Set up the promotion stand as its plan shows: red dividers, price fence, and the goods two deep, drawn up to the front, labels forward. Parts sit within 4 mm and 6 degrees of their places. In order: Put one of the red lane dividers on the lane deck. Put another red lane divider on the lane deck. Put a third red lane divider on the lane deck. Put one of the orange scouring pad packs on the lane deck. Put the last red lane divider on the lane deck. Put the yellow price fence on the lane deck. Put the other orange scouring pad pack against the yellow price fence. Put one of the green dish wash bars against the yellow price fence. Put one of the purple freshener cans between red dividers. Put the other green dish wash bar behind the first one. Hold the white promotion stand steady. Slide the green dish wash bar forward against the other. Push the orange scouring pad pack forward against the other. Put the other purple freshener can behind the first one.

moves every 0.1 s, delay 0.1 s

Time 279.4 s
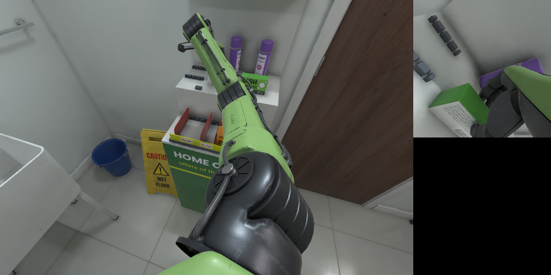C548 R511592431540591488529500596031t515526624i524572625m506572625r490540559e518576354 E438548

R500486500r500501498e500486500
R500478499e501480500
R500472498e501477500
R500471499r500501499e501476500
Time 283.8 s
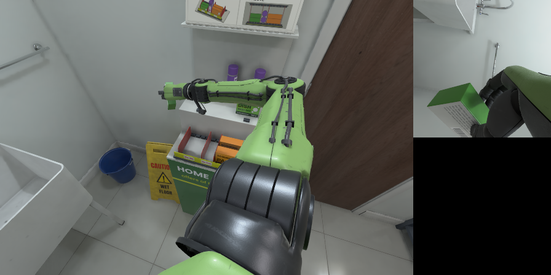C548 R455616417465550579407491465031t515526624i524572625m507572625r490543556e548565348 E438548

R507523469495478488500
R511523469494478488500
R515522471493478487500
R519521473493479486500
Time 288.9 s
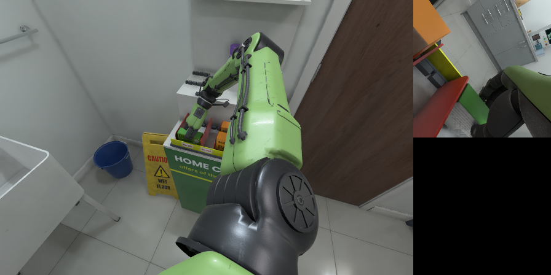C548 R479640382460591513468499405031t514526624i524572625m506572625r490543556e528547355 E438548

hold
R500500500t502518495i500492498m500491497
Rt501507498i500496499m500496499
Rt500499500i500501500m500501500
Rt500498500i499502500m500502500
Rt500497500i500503500m500503500
Rt500496500i500504500m500504500
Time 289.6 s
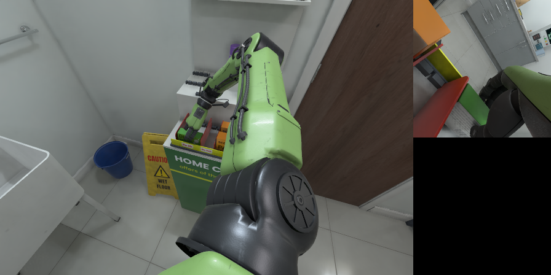C548 R479640383460591513468499405036t514524624i524574625m506574626r490543556e528547355 E438548

Rt500489500i500508500m500508500r500499504
Rt501491500i500505500m500505500r500499505
Rr500499506
Rr500499505
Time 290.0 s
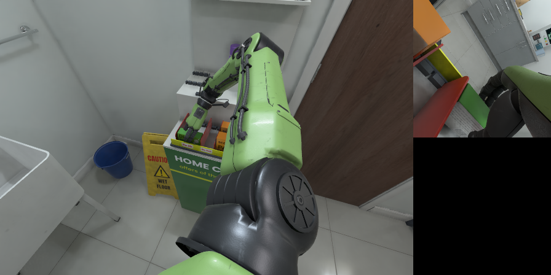C548 R479640383460591513468499405051t515514624i524580626m506581626r490542561e528547355 E438548

Rr500499505
hold
hold
hold
R499496500e501497500
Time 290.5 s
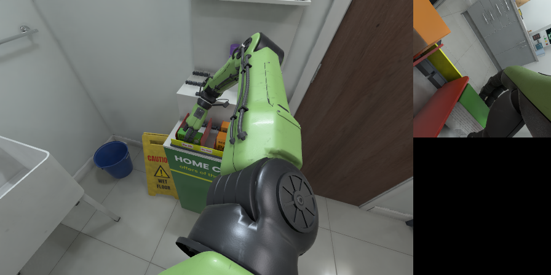C548 R479640383460591513468499405052t515514624i524580626m506581626r490541566e528547355 E438548

R499490500e501491500
R500484499e501484500
R501479499e501480500
R501475499e501478500
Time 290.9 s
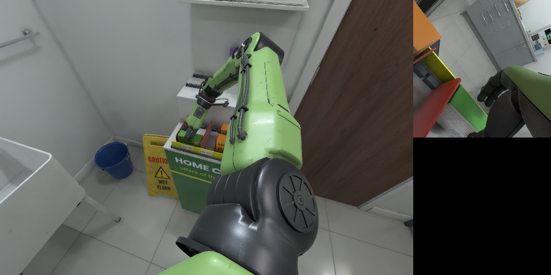C548 R479640383460591513468499405052t515514624i524580626m506581626r490541566e528547355 E438548

R500473499e501477500
R500474499e500478500
R500475499e500478500
R500476499e501478500
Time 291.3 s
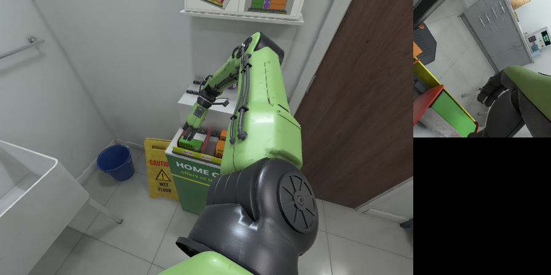C548 R479639383460591512468498405052t515514624i524580625m506581626r490541566e528546355 E438548

R500476499e501478500
R501476498e501478500
R501477498e501479500
R501477499e501478500
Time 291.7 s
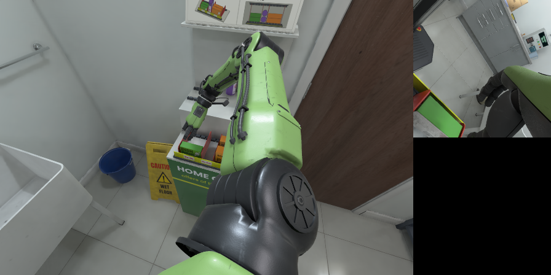C548 R479639383460591512468498405052t515514624i524580625m506581626r490541566e528548355 E438548

R501476499e501478500
R500476499e501478500
R500477498e501478500
R500477498e501478500
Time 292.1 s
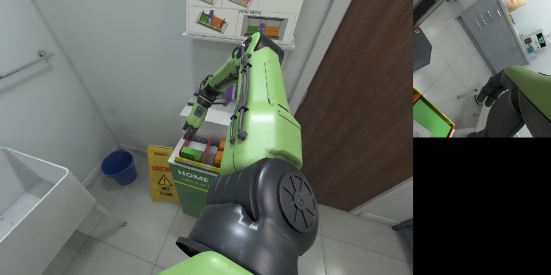C548 R478639383460591512468498405052t515514624i524580625m506581626r490541566e528546355 E438548

R501477499e501478500
R501479499e501479500
R500483499e501480500
R500489499e501487500
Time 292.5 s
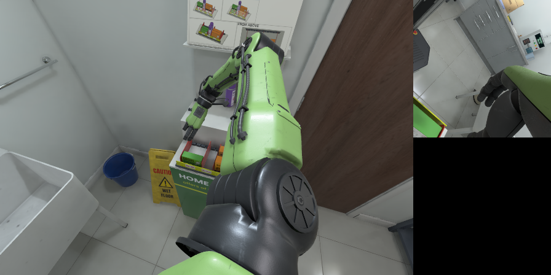C548 R479640383460591513468499405052t515514624i524580625m506581626r490541566e528547355 E438548

hold
hold
hold
hold
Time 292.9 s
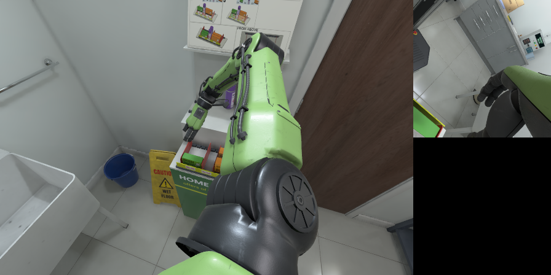C548 R479640383460591513468499405052t515514624i524580625m506581626r490541566e528547355 E438548

hold
R500500513504507499500t500496500i500504500m500504500
R501501529508514498500t500489500i500511500m500511500
R506501542510520498500
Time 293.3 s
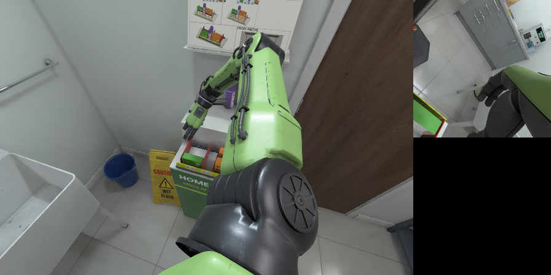C548 R479640389463590522458505409060t515510624i524585626m506585626r490541566e529547355 E438548

R511500549511525498500
R518499552511528500500t500497500
R523498550511528501500
R528498548510528502500
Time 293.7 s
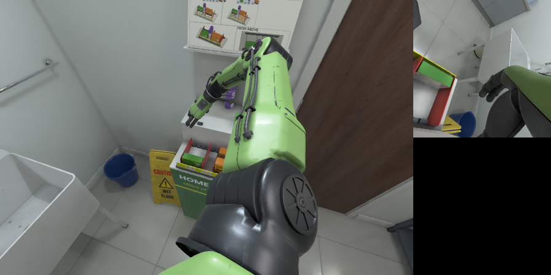C548 R486640409476586545430517430074t515503624i524591626m506591626r490541566e533549354 E438548

R532497546510528503500
R535497543509528504500
R538497541509529504500
R540496538509529504500
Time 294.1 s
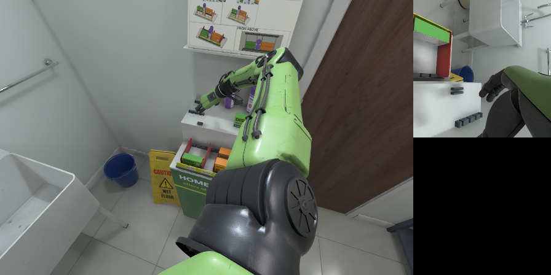C548 R501638429495578562407520468074t515502624i524591626m506592626r490541566e541553352 E438548

R540494536509529505500
R538491534510529505500
R535487532510528504500
R530483529510525504500
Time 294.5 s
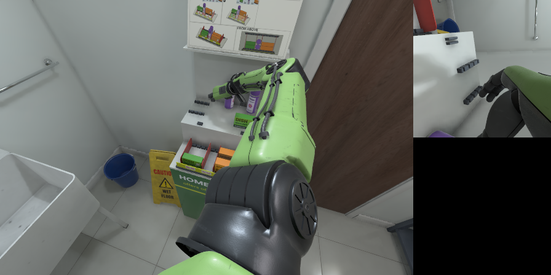C548 R518635445519570569402514512074t515502624i524591626m506592626r490541566e546559350 E438548

R523478526510522504500
R516477522510519504500
R510477518509515503500
R506480513507510502500
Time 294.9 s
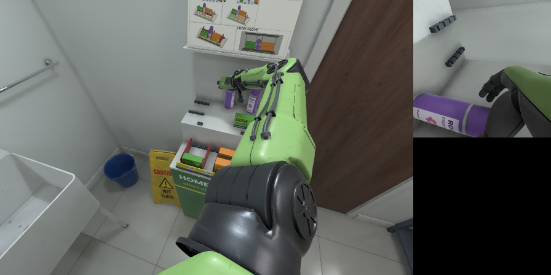C548 R529625455537562570410504544074t515502624i524591626m506592626r490541566e546559350 E438548

R503485509506507501500
R501492504
hold
R500499500
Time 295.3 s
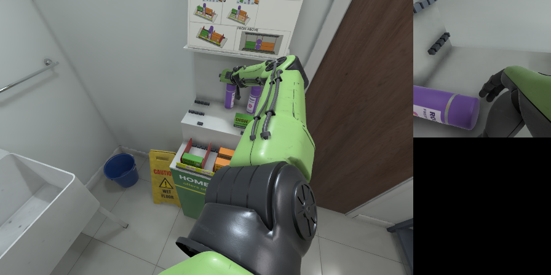C548 R530620459542558570414500552074t515502624i524591626m506592626r490541566e545557350 E438548

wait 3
R499499499
R500496499
R500495500
hold
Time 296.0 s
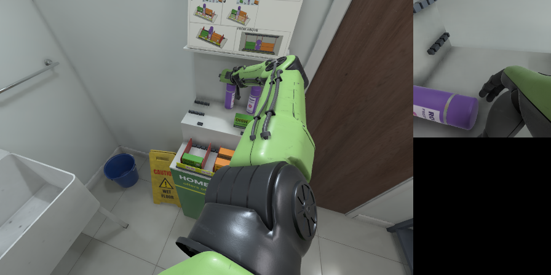C548 R530620459542558570414500551074t515502624i524591626m506592626r490541566e545557350 E438548

R500499499
hold
hold
R500500500
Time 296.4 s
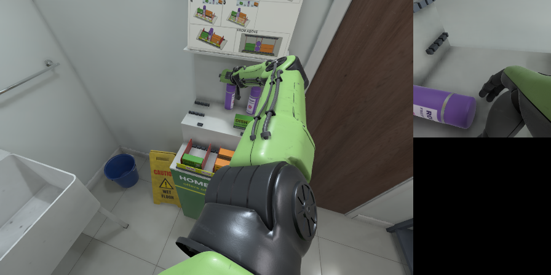C548 R530620459542558570414500551074t515502624i524591626m506592626r490541566e545557350 E438548

hold
R498498501500499500500
R497496501501498499500
R498497501
R499499500500499500500
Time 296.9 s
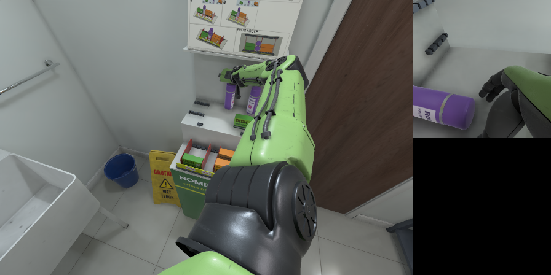C548 R530619459541557571413500550074t515502624i524591626m506592626r490541566e545557350 E438548

hold
hold
hold
R500505500e500505500
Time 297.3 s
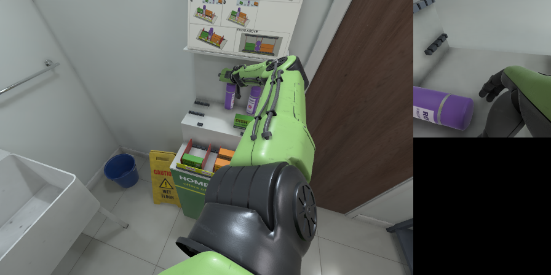C548 R529619459541557571413500550074t515502624i524591626m506592626r490541566e545557350 E438548

R500513499e500513500
R500521500e501519500
R500522501e500522500
R500520501e499520500
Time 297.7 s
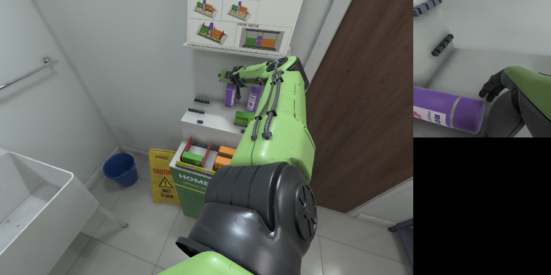C548 R529620459541557571413500550074t515502624i524591626m506592626r490541566e545557350 E438548

R500512501e499513500
hold
R499499499
hold
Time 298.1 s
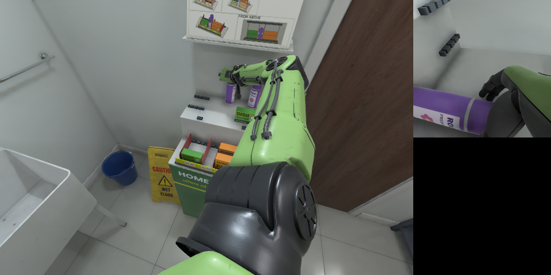C548 R530619459541557571413500550074t515502624i524591626m506592626r490541566e545557350 E438548

hold
hold
Rt500506500i500496500m500495500
hold
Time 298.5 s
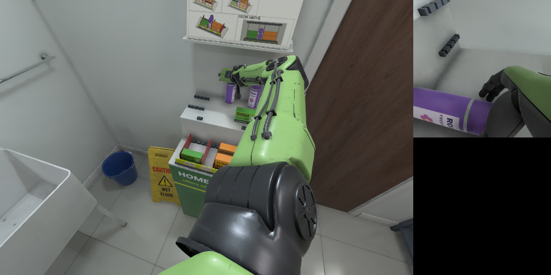C548 R529619459541557571413500550073t515503624i524591626m506591626r490541566e545557350 E438548

Ri500496500m500495500
Rt500505500i500496500m500495500
Rt500505500i500495500m500495500
Rm500495500
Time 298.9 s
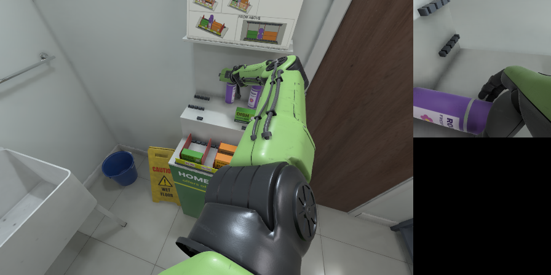C548 R529619459541557571413500550059t515510624i524585625m506584626r490541566e545557350 E438548

Rt500504500i500495500m500495500
Rt500504500i500495500m500495500
Rt500504500i500495500m500495500
Rt500504500i500495500m500494500
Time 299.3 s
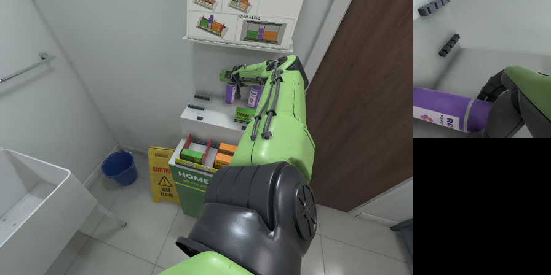C548 R529619459541557571413500550049t515515624i524579626m506578626r490541566e545557350 E438548

Rt500504500i500495500m500498500
Rt500499500i500499500
Rt501510499i500496499m500495498r500500499
Rt501521496i499491498m500489497r500500497
Rt502530493i499486498m500486496
Ri499487498r500500497
Rt502529492i498485497m499484495r500500497
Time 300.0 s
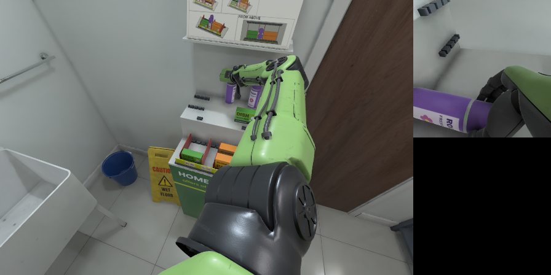C548 R529619459541557571413500550044t515517624i524576625m506576625r490541563e545557350 E438548

Rt502529493
Rr500500497
Ri499485497
Rr500501497
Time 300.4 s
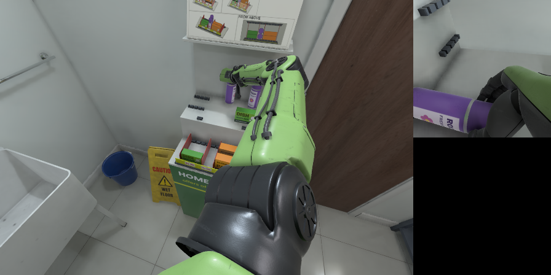C548 R529619459541557571413500550044t515517624i523576625m506576625r490541560e545557350 E438548

R500497499
R500491499e500491500
R500483500r500501498e500484500
R500476499e498479501
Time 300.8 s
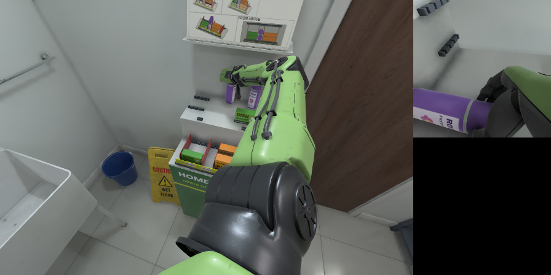C548 R529619459541557571413500550044t515517624i524576625m506575625r490542557e545557350 E438548

R499473498e498476501
R499475498e499477500
R500482498e501482499
hold
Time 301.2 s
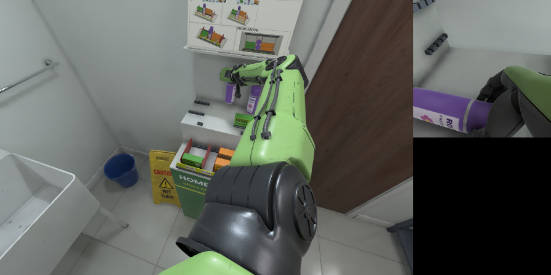C548 R529619459541557571413500550044t515517624i524576625m506575625r490542556e545556350 E438548

R500498499
hold
hold
hold
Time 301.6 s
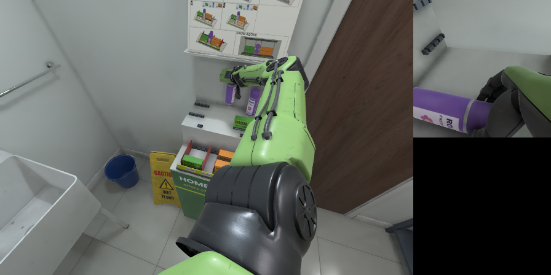C548 R529619459541557571413500550044t515517624i524576625m506575625r490542556e545557350 E438548

R489501496499498500500
R478503492498495501500
R464505487496491502500
R455507483494489502500
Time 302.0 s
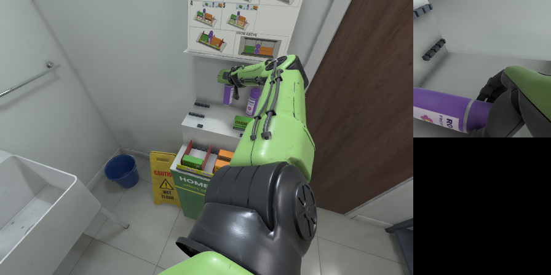C548 R523621457536559572411500545044t515517624i524576625m506575625r490542556e544556350 E438548

R451507479494488502500
R453506476494487502500
R457504476495488502500
R461503477495489502500
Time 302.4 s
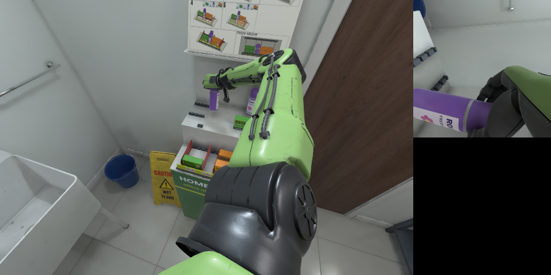C548 R502624448521566572404501528044t515517624i524576625m506575625r490542556e542553351 E438548

R464503477495490502500
R466502477495490501500
R466501475495490501500
R466500472495489501500
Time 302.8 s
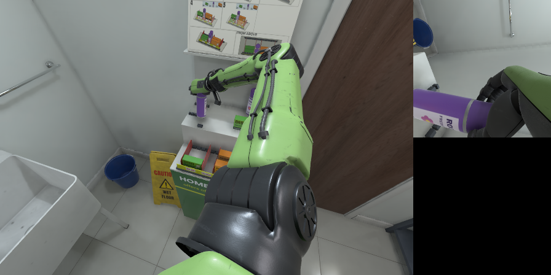C548 R488626439511571569401501515044t515517624i524576625m506575625r490542556e540550352 E438548

R466499470495489501500
R467499469495489501500t501529492m500485496r499501500
R465498466495488501500
R463497461494487501500
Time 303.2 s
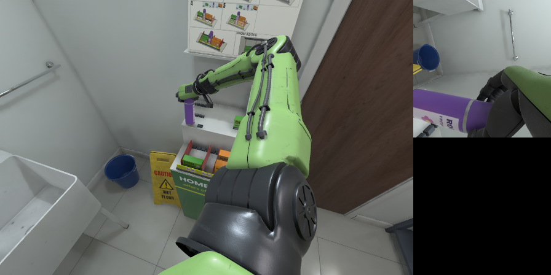C548 R471626425498577564400500497044t515517624i524576625m506575625r490543556e536546353 E438548

R462495458494486501500
R464493456494485500500
R466491454495485500500
R468489453495485500500
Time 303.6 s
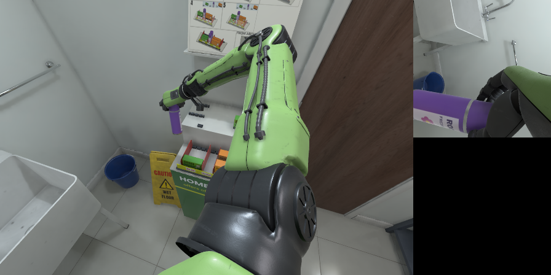C548 R454624406484582555403498475044t515517624i524576625m506576625r489543556e531540353 E438548

R470486453495484499500
R471482453496484499500
R472477455498484498500
R473471459500484498500
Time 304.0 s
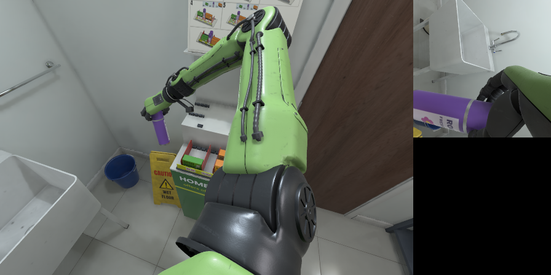C548 R440618385474585546411498454044t515517624i524576625m506576625r489543556e524530352 E438548

R473462470503486498500
R473455482505488499500
R475450496508492500500
R478448507510496501500
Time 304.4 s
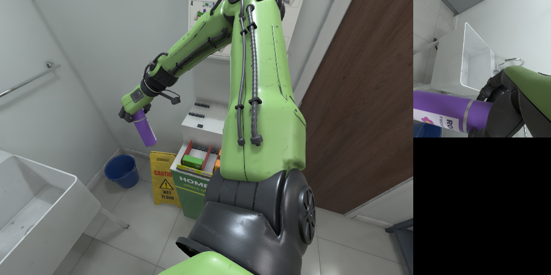C548 R428601374467583545422504437044t515517624i524576625m506576625r489543556e516515347 E438548

R481448515511498502500
R484449517511500503500
R486451518510501504500
R488455517510502504500
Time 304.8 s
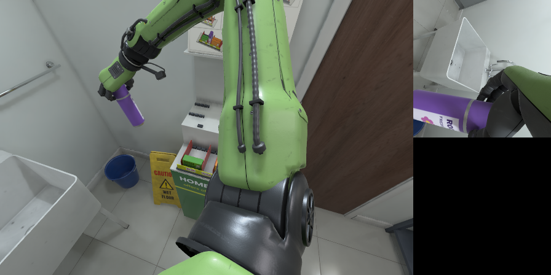C548 R420579381464574557423511437044t515517624i524576625m506576625r489543556e512505341 E438548

R491464513508502503500
R494473509506501503500
R497486504
hold
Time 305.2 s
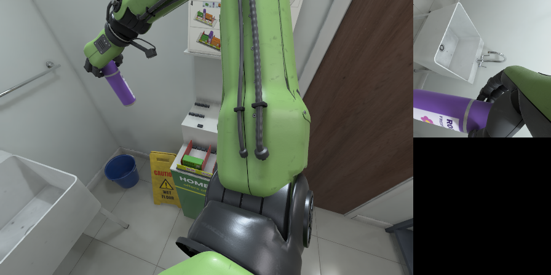C548 R417565387462566565421514440044t515517624i524576625m506576625r489543556e511501338 E438548

R500499500
hold
hold
B500500503
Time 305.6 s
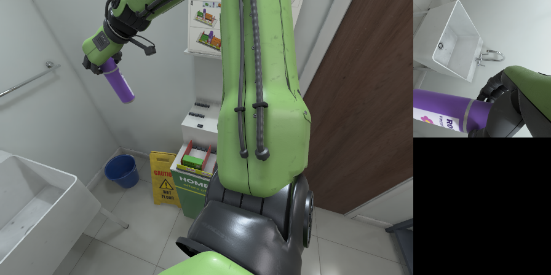C548 R417564387462566565421514440044t515517624i524576625m506576626r489543556e511501337 E438548

B500500506
B500500506
B503500503
B509500501
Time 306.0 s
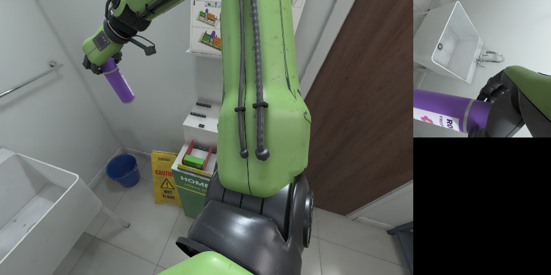C548 R417564387462566565421514440044t515517624i524576625m506576626r489543556e510501338 E438548

B518500500
B526500500
B535500499
B542500500
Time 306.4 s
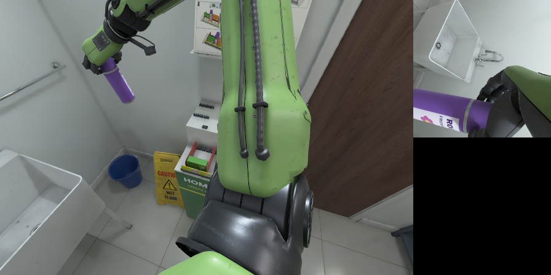C547 R416564387462565565421514440044t515517624i524576625m506576626r489543556e508501339 E438548

B548500500
B554500500
B560500500
B564500500
